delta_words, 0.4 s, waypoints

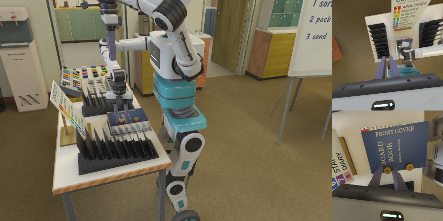R -222 658 1063, 0 100 0, 100 0 5, 37. L -214 273 939, 0 100 -1, -35 0 94, 14. Base. Camera 1540, 1 49 87, 100 -3 0

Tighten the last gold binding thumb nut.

R right 0 tipaway 0 close 37 L tipaway 0 B500500500
